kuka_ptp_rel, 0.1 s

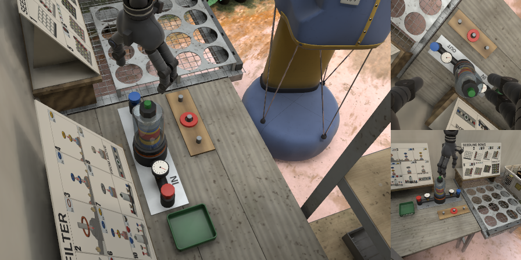R joints -12 140 -6 82 -75 51 37, 611 -775 299, -1 0 -100, 58 81 0, 109, tips 0 -68 177, 15 64 178, -15 64 178. Torso joints 455. Base. Camera 1249 -737 981, -56 9 -82, 7 100 7

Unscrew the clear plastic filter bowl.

PTP_REL {A1 -1.18, A2 0.42, A3 0.37, A4 -1.02, A5 -0.26, A6 0.76, A7 3.65}
GRIP(104.7)
SET_thumb({thumb_x 0.0, thumb_y -6.5, thumb_z -0.1})
SET_index({index_x 0.0, index_y -1.6, index_z -0.1})
SET_middle({middle_x 0.0, middle_y -1.6, middle_z -0.1})
